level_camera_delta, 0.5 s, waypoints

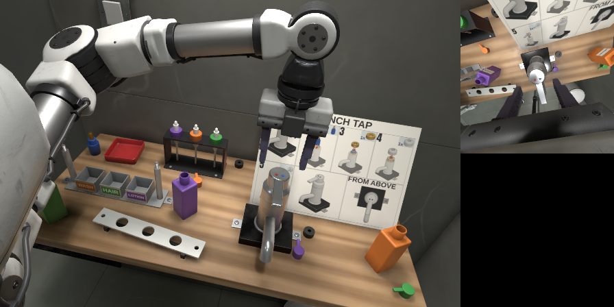R 122 337 419, 0 100 0, 98 0 -20, 62. Base. Camera 557, 5 62 78, 100 -8 0

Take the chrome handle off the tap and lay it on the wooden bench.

R503555507501500501500
